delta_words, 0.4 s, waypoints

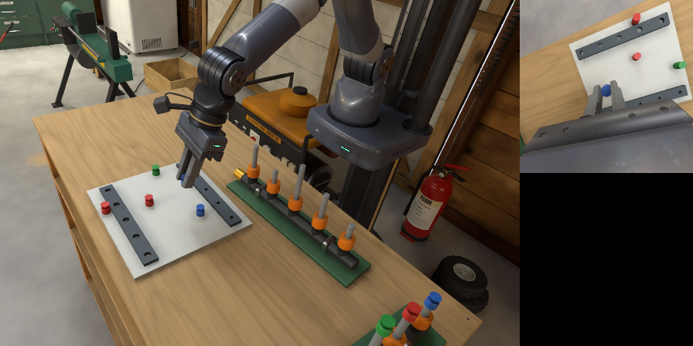R -105 447 558, -29 94 -19, -55 0 83, 18. Base. Camera 577, 6 60 80, 100 -10 0

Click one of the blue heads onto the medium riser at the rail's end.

R right 105 up 40 away 97 tipaway 0 close 18 B500500500
